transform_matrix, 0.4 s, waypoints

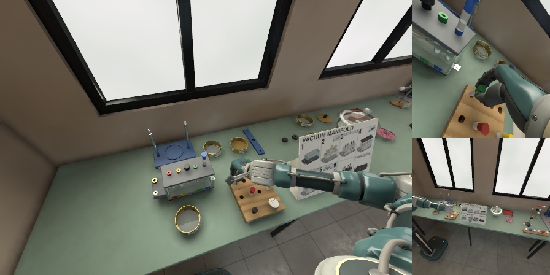R 445 -223 86, -1 1 -100, 100 8 -1, 7, tips 15 36 124, 24 58 126, 5 57 125, -10 43 56, -22 42 51. Base. Head -12 46. Camera 132 -22 702, 68 -14 -72, -21 -98 0
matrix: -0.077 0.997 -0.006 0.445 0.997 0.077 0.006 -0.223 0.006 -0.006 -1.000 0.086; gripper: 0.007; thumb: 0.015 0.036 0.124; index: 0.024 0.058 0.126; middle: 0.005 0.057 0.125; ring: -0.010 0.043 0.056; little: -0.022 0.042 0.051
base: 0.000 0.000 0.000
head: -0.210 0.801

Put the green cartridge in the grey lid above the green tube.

matrix: -0.076 0.997 0.016 0.449 0.997 0.076 0.007 -0.209 0.006 0.016 -1.000 0.181; gripper: 0.000; thumb: 0.017 0.057 0.116; index: 0.021 0.046 0.121; middle: 0.005 0.048 0.121
base: 0.000 0.000 0.001
